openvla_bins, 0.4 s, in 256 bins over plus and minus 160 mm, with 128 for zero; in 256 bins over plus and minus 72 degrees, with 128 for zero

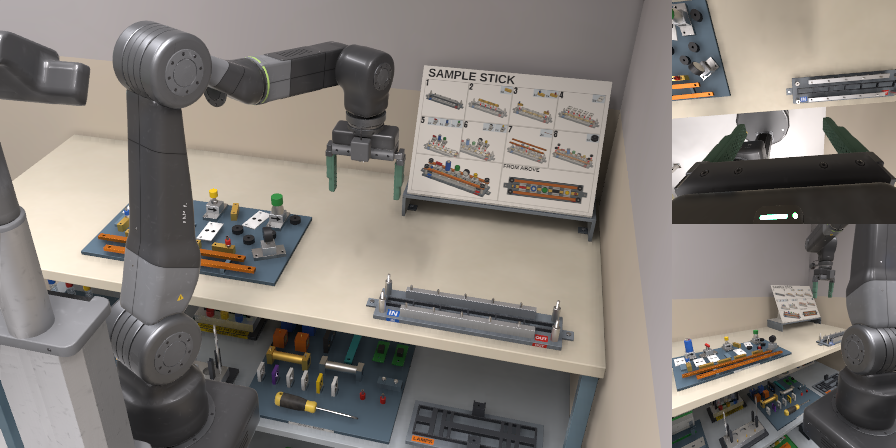R 53 -66 1329, 1 84 54, 96 14 -23, 110. Base. Camera 933, -1 -84 -54

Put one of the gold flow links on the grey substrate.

122 128 131 128 128 128 162 128 128 128
